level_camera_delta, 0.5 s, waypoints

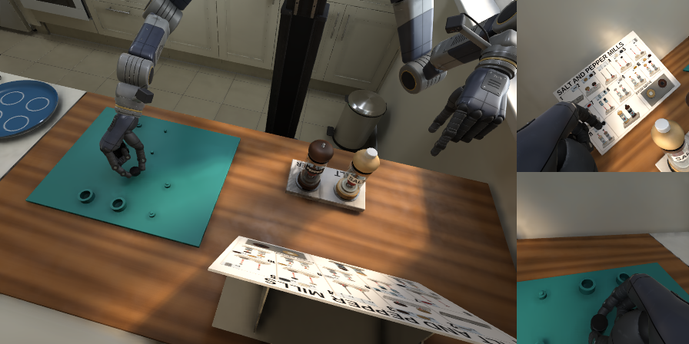R -272 568 390, 30 88 -36, -76 0 -65, 9, tips 15 30 124, 15 64 125, 6 44 66, -10 40 58, -21 40 53. L 381 368 360, -20 97 -16, 44 24 87, 55, tips 15 1 125, 15 -94 126, 6 -43 74, -10 -40 66, -21 -39 60. Base. Camera 1463, 6 82 57, 100 -7 0

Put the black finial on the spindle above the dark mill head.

R592435507500500500491t501507498i501493498m500501497r499502498l500501499 L500500500500500500500t500500500i500500500m500499500r500500500l500500500 B500500500
